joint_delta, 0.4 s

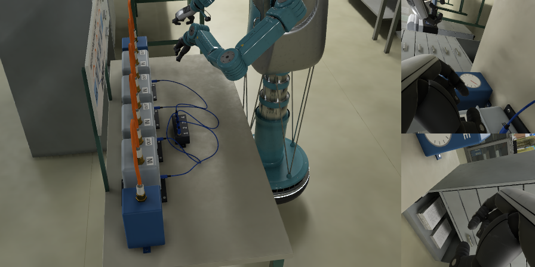R joints 38 65 -62 132 9 -94 51, 402 -360 171, 0 -54 -84, 100 1 0, 13, tips 18 27 106, 17 67 107, 6 44 74. L joints 61 28 -79 108 38 -50 -17, 473 -15 178, 55 0 -84, 0 100 0, 12, tips 18 -28 106, 18 -67 108, 6 -44 74. Torso joints 340. Base. Camera 591 1782 1204, -10 -77 -63, -99 13 -1

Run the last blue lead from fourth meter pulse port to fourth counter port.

R501499500500501500499499t500500500i500500500m500500500 L507513515606488415554499t500500500m500500500 B500500500
